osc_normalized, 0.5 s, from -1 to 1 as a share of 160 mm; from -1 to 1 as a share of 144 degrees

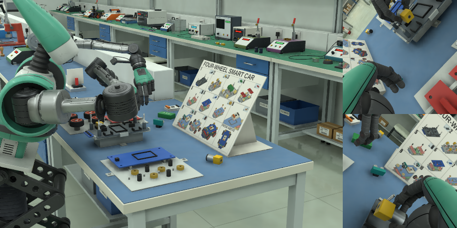R 429 49 102, 12 4 -99, 95 30 13, 18, tips 14 28 124, 24 61 126, 6 62 125, -10 43 56, -22 42 51. L 504 262 88, 9 1 -100, -11 99 0, 49, tips 15 -15 125, 24 -78 125, 7 -79 126, -10 -40 66, -21 -39 59. Base. Camera 281 -1719 583, 17 95 -27, 98 -18 -1

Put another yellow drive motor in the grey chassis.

[-0.001, -0.002, -0.006, 0.000, 0.000, 0.000, 0.92, 0.000, 0.000, 0.000, 0.000, 0.000, 0.000, 0.000, 0.000, 0.000, 0.000, 0.000, 0.000, 0.000, 0.000, 0.000, 0.784, 0.189, -0.067, 0.009, -0.037, 0.040, -0.02, 0.000, 0.000, 0.000, 0.000, 0.000, 0.000, 0.000, 0.000, 0.000, 0.000, 0.000, 0.000, 0.000, 0.000, 0.000, 0.000, 0.000, 0.000]
